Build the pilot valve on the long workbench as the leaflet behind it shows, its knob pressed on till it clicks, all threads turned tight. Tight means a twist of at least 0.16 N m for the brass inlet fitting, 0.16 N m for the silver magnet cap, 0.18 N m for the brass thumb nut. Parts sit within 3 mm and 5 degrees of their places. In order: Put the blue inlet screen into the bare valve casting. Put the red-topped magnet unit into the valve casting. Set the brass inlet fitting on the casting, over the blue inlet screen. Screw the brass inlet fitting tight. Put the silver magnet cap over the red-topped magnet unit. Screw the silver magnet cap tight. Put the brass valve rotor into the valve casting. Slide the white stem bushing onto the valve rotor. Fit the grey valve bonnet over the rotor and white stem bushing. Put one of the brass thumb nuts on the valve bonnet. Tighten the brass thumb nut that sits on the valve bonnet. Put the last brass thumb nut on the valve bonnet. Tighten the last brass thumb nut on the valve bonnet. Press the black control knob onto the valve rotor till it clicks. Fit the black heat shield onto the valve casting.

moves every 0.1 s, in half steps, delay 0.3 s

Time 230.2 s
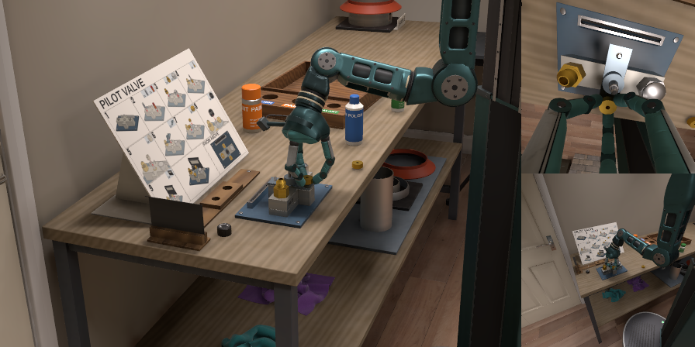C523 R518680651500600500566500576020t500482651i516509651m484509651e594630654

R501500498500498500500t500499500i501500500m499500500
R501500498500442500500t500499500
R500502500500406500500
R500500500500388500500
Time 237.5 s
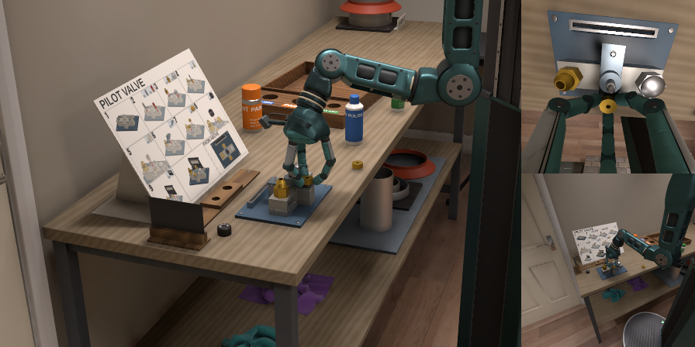C523 R518680651500600500567499574024t500480651i518510652m482510652e594630654

R500498500500602500500t500507497
R500498500500612500500
R498498499499592502500t500504498i494497497m506496497
R498498499500550503500t500501500i499500500m501500500
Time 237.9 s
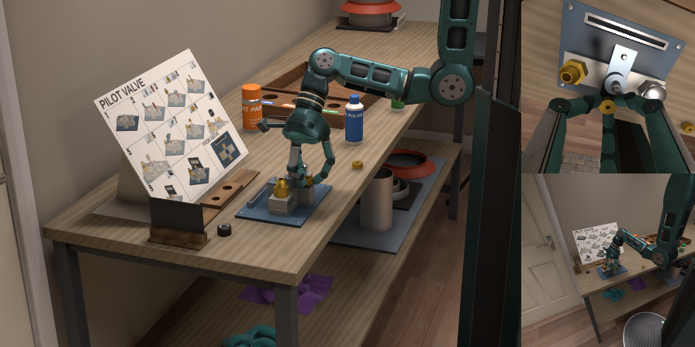C523 R518680651500600500566500575020t500481651i515509651m483510651e594630654

R500498500502496501500t500499500i501500500m499501500
R500500500500442500500t500499500
R500500500500406500500
R500500500500388500500
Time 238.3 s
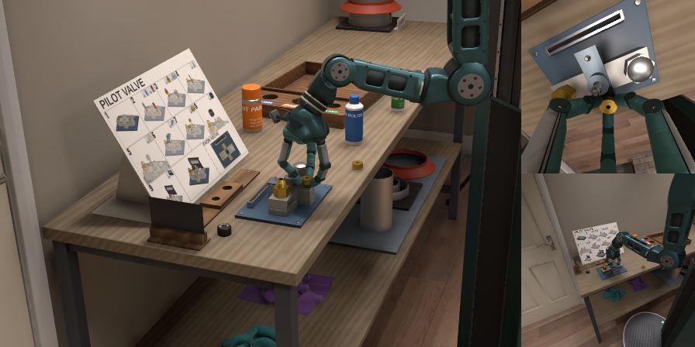C523 R518680651500600500597500524021t500481651i516509651m483510652e600629654

R498498499500400500500t500498501i500500501m499501501
R497500500499442502500t500502499i495497498m504498498
R499500502500498500500t500506498i490494495m510494496
R502500501501558498500t500509496i487493493m513493493
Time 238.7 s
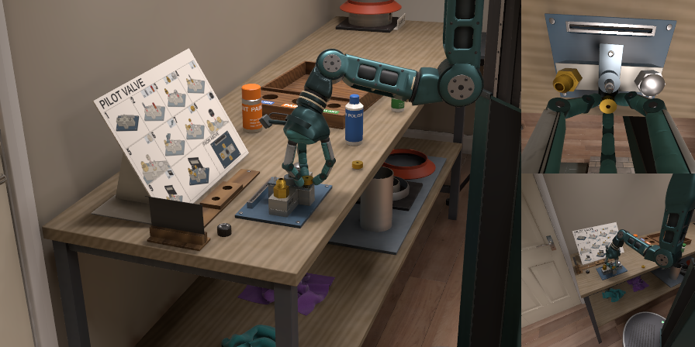C523 R518680651500600500570500571024t500479651i517510652m483510651e595630654

R500500500501596498500t500506498i490494495m510494495
R500498500500610500500
R500498500500598503500t500507498i489494495m511494495
R498498499500560503500t500507497
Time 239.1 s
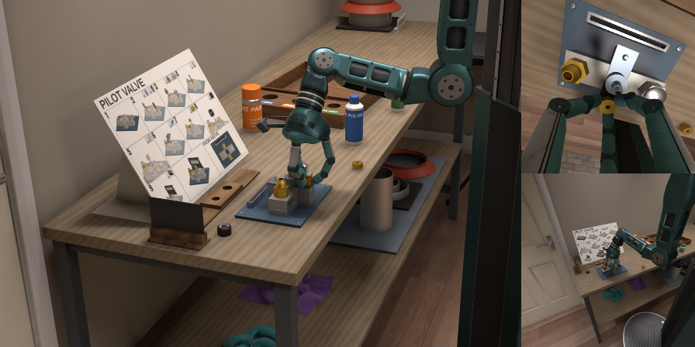C523 R518680651501600500563499577020t500481651i515509651m484510651e593630654

Ri489494494
hold
Rt500504498i492495496m508495496
Rt500503499i493496497m507496497
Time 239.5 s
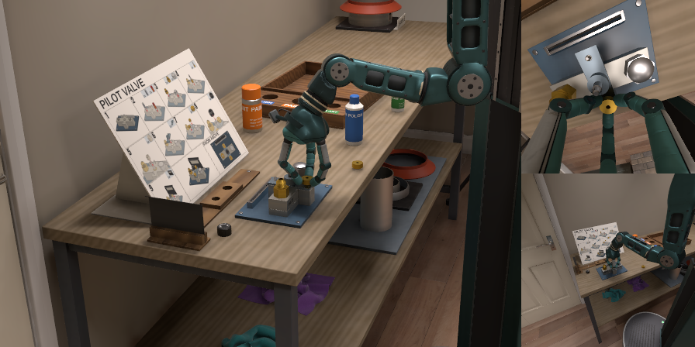C523 R518680651500600500597500525020t500482651i516509651m484509651e600629654

hold
Rt500501500i497498499m503498499
R500500500500498500500t500500499i500500499m500500499
R500500500500468500500t500499500i501500500m499500500
R502500501500428500500
R500500500500398500500
R498500499500388500500t500497501i501501501m499501501
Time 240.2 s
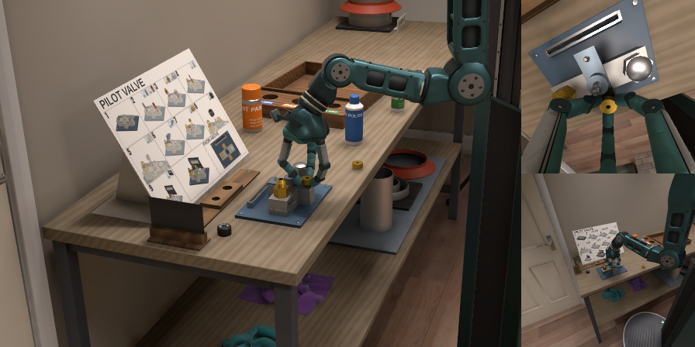C523 R518680651500600500597500524022t500481651i517510652m483510652e600629654

R498500499500412500500t500500501i498499499m501499500
R499500502498456499500t500504499i493496497m506496498
R500500500498516499500t500509496i487493494m512493494
R500500500500572500500t500509496i487493494m513493494
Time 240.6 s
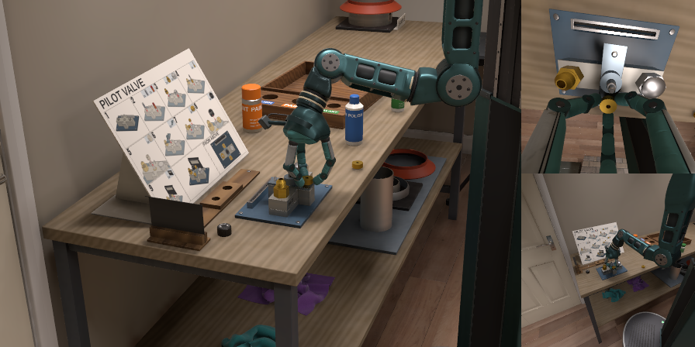C523 R518680651500600500573500569024t500480651i518510652m482510652e594630654

R502500501502604501500t500506497i490494495m510494495
R502498501502612501500m510494495
R500498500499588502500t500503499i495497498m505497498
R498498499499546502500t500501500i500500501m499500500
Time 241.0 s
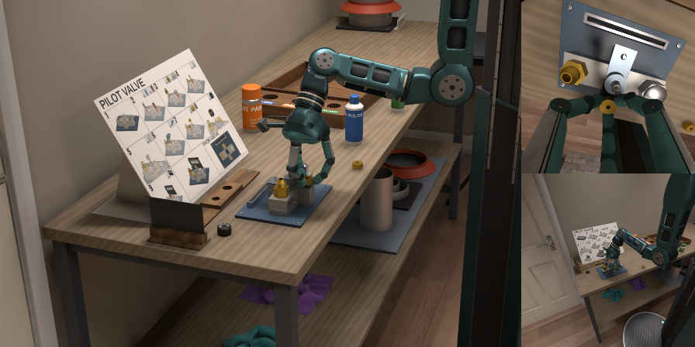C523 R518680651501600500560500580020t500482651i516509651m483510652e594630654

R500498500500490500500t500499500i501500500
R500500500502438501500t500499500m499501500
R500502500500402500500i500500499
R500500500500388500500
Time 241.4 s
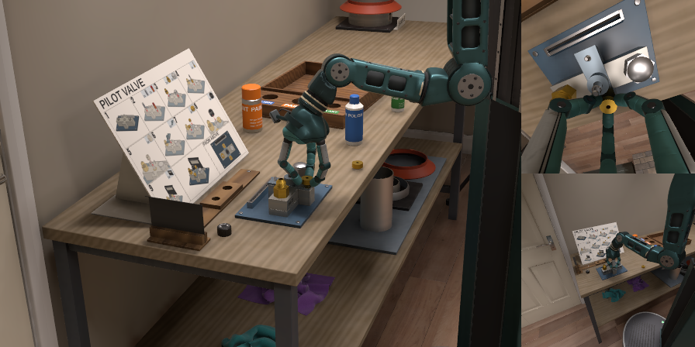C523 R518680651500600499597500526021t500481651i516509652m483510652e600629654

R497498500500404500500t500499501i499499500m501500500
R497498500499446502500t500504499i493496498m506496498
R500500500500504500500t500508497i488493495m511494495
R502500501500562500500t500509496i487493493m513492493
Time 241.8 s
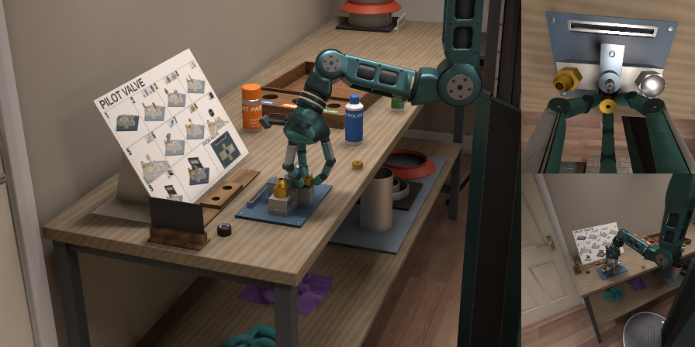C523 R518680651500600500569500573024t500479651i518510652m482510652e595630654

R502500501501598498500t500504498i493496496m508495496
R500500500500612500500t500505498i492496496m508495496
R500498500499596502500t500503499i495497498m505497498
R500498500500556503500t500501500i499499500m501499500
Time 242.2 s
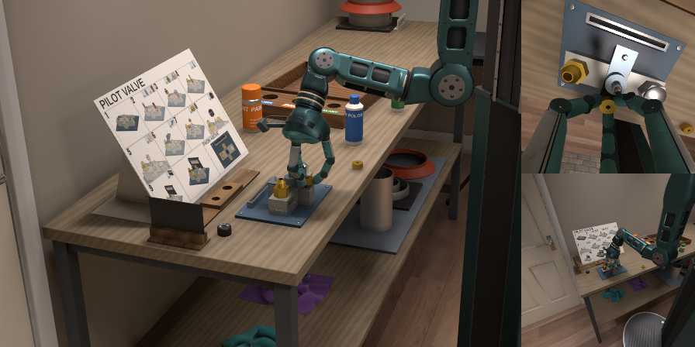C523 R518680651500600500564500577020t500481651i515509652m483510652e594630654

R500500500502504501500t500499500i501500500m499500500
R500500500500448500500t500499500m499501500
R500500500500408500500i501500499
R500500500500390500500t500499500
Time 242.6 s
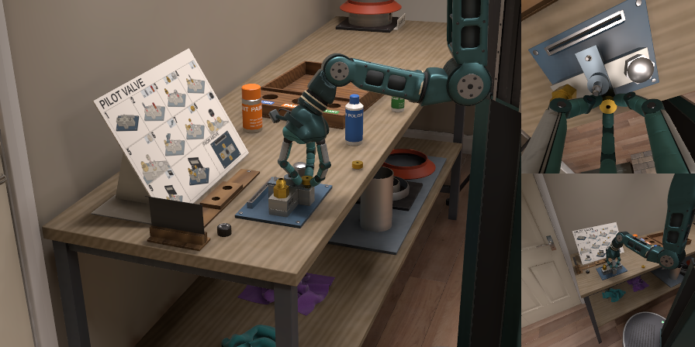C523 R518680651500600499596500527021t500481651i516509652m483510652e600629654

R497500500499398502500i500500501
R497500500499438502500t500504499i494497498m505497498
R498500499500490500500t500508497i489494495m510494495
R502500501501552498500t500509497i488493494m512493494
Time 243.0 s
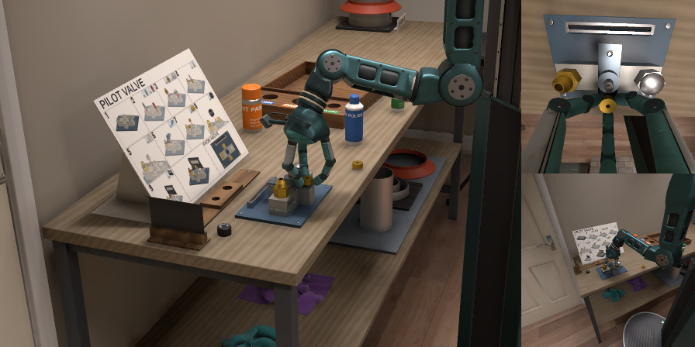C523 R518680651500600500571499570025t500479652i518510652m482510652e595630654

R502498501501594498500t500504498i492496496m508495496
R502498501500610500500t500505498
R500498500500602503500t500504499i495497498m506497498
R500498500500564503500t500501499i498499499m502499499
